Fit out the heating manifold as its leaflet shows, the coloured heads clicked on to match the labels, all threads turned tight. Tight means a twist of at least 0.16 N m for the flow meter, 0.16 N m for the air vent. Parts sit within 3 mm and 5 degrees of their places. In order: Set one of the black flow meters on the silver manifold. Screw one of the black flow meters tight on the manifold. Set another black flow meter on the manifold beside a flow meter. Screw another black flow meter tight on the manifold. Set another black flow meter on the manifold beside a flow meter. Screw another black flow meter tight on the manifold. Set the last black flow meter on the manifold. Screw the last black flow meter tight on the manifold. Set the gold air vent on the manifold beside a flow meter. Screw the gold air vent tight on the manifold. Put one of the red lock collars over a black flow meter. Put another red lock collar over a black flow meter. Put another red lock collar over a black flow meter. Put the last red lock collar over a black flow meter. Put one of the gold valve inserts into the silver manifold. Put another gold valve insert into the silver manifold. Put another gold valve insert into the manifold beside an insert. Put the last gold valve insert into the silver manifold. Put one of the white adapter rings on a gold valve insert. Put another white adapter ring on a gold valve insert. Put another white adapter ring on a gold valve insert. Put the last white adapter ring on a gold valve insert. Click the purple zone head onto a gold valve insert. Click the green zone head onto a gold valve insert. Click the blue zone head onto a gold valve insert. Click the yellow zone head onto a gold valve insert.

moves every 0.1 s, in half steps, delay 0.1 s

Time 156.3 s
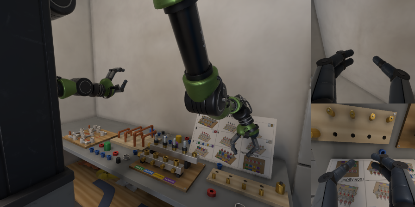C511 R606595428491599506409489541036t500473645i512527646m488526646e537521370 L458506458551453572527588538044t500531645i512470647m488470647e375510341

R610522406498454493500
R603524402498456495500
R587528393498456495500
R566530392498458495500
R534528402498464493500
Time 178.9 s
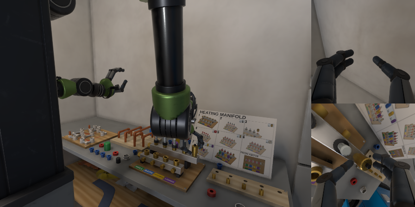C511 R549594439547587517581450529044t500469645i512530647m488530647e510534354 L458506459551453572527588538044t500531645i512470647m488470647e375511341

R507500488500346500500
R508500490500344500500
R509500493500344500500
R508500495498344499500
R510500497498344499500
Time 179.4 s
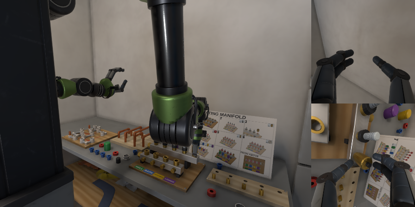C511 R550594439515586549525449582044t500469645i512530647m488530647e511535348 L458506458551453572527588538044t500531645i512470647m488470647e375511341

R511498500498344499500
R510498502498344499500
R509498503500344500500
R509500505501344498500
R506500507501344498500
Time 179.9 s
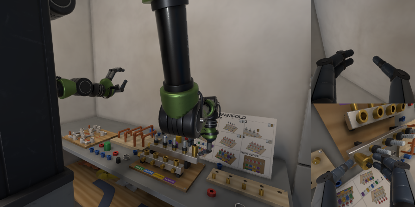C511 R551594439462586533436449557044t500469645i512530647m488530647e517533355 L458506458551453572527588538044t500531645i512470647m488470647e375511341

R504498508501344498500t500504500i500496500m500496500
R501498509501344498500i500495500m500495500
R498498510501344498500t500505500m500495500
R497498509501344498500t500505500i500495500m500495500
R495498509501352498500t500504500i500495500m500496500
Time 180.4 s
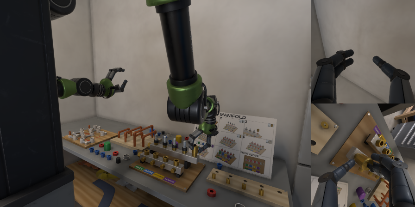C511 R551594440450586489416449482037t500473645i512526646m488526647e523527368 L458506459551453572527588538044t500531645i512470647m488470647e375511341

R496498505501398498500t500503499i500497499m500497499
R499498502501458498500t500513496i500490497m500489497
R504498495503536499500t500523490i500482493m500481493
R508498490502598501500t500525489i500479492m500479492
R507498486502638501500t500522491i500480493m500480493
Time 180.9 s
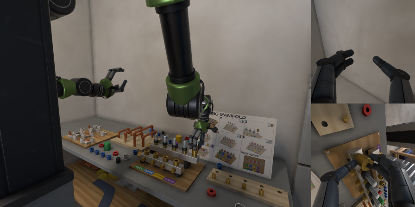C511 R550594441463587467435450443025t500479644i512522646m488521646e523525373 L458506459551453572527588538044t500531645i512470647m488470647e375510341

R506498483500658500500t500520492i500482494m500482494
R503498482498664499500t500518493i500483494m500483494
R500498483497666501500t500517494i500484495m500484495
R497498484499666502500t500516495i500485496m500485495
R495498485499668502500t500515495i500486496m500486495
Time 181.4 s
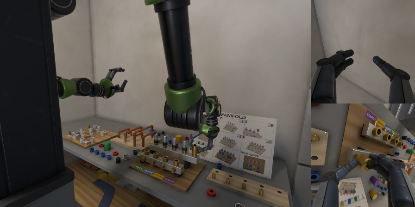C511 R551594440453587516418450527025t500479644i512521646m488521646e520530362 L458506459551453572527588538044t500531645i512470647m488470647e375510341

R492498486499668502500t500514496i500487496m500487496
R490498488499668502500t500513496i500488496m500488496
R488498491499666502500t500511497i500489497m500489497
R487498495499666502500t500510497i500490497m500490497
R488498498499666502500t500509497i500491497m500491497
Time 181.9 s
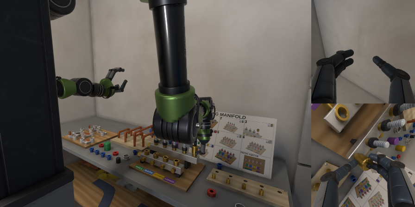C511 R550594439493587550488450586025t500478644i512521646m488521646e513534350 L458506458551453572527588538044t500531645i512470647m488470647e375511341

R487500501500668500500i500492497m500492497
R490500505500668500500t500508498i500493498m500493498
R491500507502668501500
R493500508502668501500t500510497i500492497m500492497
R495500509502662501500t500508498i500494498m500494498
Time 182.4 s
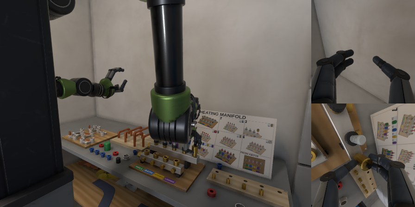C511 R549594439542586528571450549026t500478644i512521646m488521646e510534350 L458506458551453572527588538044t500531645i512470647m488470647e375511341

R497500507502626501500t500503499i500498499m500498499
R499500504502584501500t500499500i500501500m500501500
R499500502502544501500t500498500i500502500m500502500
Rt500496500i500503500m500503500
Rt500495500i500504500m500504500
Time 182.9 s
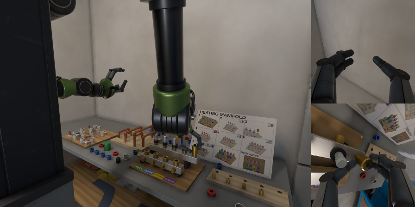C511 R548594440550587496586450494029t500476644i512523646m488523647e511532359 L458506459551453572527588538044t500531645i512470647m488470647e375511341

Rt500492501i500507500m500507500
Rt500495501
hold
R500498496500494500500
R501498492500454500500
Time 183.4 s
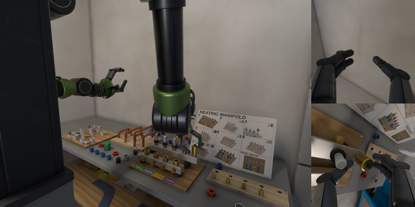C511 R548594440550587494586450491044t500469645i512530646m488530647e511532359 L458506459551453572527588538044t500531645i512470647m488470647e375511341

R502498488500410500500
R503498486500372500500
R503498486500354500500
R505498487500348500500
R507500488500346500500
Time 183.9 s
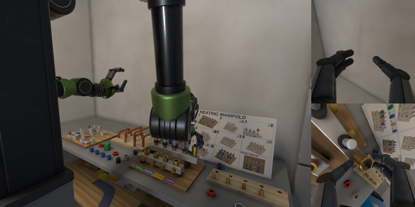C511 R549594439543586526574450545044t500469645i512530646m488530647e510534352 L458506458551453572527588538044t500531645i512470647m488470647e375511341

R508500490500344500500
R509500493500344500500
R510500495498344499500
R510500497498344499500
R511498500498344499500
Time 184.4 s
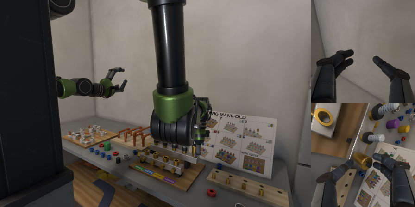C511 R550594439499586551499449586044t500469645i512530646m488530647e511535348 L458506458551453572527588538044t500531645i512470647m488470647e375511341

R510500502498344499500
R509498503500344500500
R509500505501344498500
R506498507501344498500
R504498508501344498500t500504500i500496500m500496500
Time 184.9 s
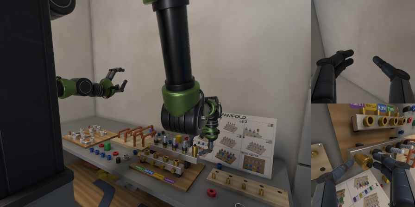C511 R551594440456586525425449542044t500469645i512530646m488530647e518532357 L458506458551453572527588538044t500531645i512470647m488470647e375511341

R501498509499344497500t500511500i500488500m500489500
R498498510501344498500t500508498i500494499m500494499
R497498509501344498500t500502500i500498500m500498500
R495498509501354498500t500503499i500497499m500497499
R498498506501398498500t500515495i500487496m500487496
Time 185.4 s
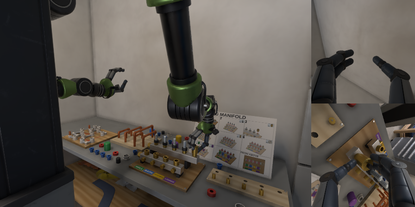C511 R551594440456586474425449457031t500476645i512524646m488524646e523526370 L458506459551453572527588538044t500531645i512470647m488470647e375511341

R499498502503456499500t500527488i500478492m500477492
R504498495502530501500t500530485i500474490m500474490
R506498489502590501500t500528486
R507498486500628500500
R506498485500646500500
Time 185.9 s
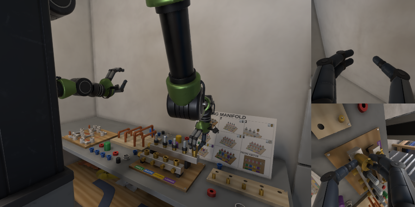C511 R551594441458587473428450452024t500480643i512521646m488521646e523525371 L458506459551453572527588538044t500531645i512470647m488470647e375510341

R504498484497650501500
R502498484499652502500
R497498484499654502500
R495498485499654502500
R494498487499654502500
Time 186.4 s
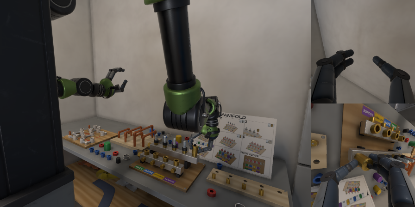C511 R551594439455587521421450536024t500480643i512521646m488521646e520530360 L458506458551453572527588538044t500531645i512470647m488470647e375510341

R492498488499654502500
R491498490499654502500
R490498492499646502500
R495498496499610502500t500524489m500472487
Rt500522491i500481492m500468485
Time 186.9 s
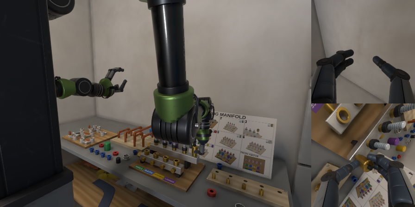C511 R548594438493587549486450586019t500484641i512516645m488525648e512534349 L457506458551453572527588538044t500531645i512470647m488470647e375511341

hold
Ri500485494m500466484
hold
Rt500519492i500486494
Rt500514494i500490496m500474489
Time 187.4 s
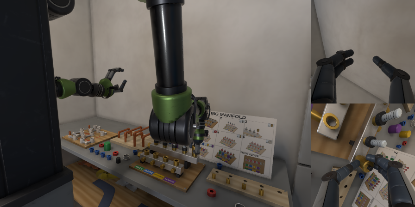C511 R548594438501587549503451587018t500485641i512514644m488525648e511535348 L457506459551453572527588538044t500531645i512470647m488470647e375511341

R515500499504498500500t500505499i500496499m500491498
R515500499504490500500t500499500i500501500m500501500
Rt500498500i500502500m500502500
Rt500496500i500503500m500502499
R515500501502498501500t500495500i500503499m500503499
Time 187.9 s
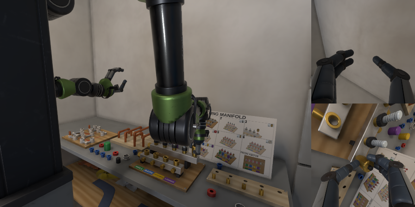C511 R548594438499587549499451587021t500484641i512517645m488528649e511535348 L457506458551453572527588538044t500531645i512470647m488470647e375511341

Rt500488503i500512501m500505499
Ri500515502m500504498
R515494501t500491503i500517503m500501499
R507480498i500512501m500499499
R502462494t500497501i500502500
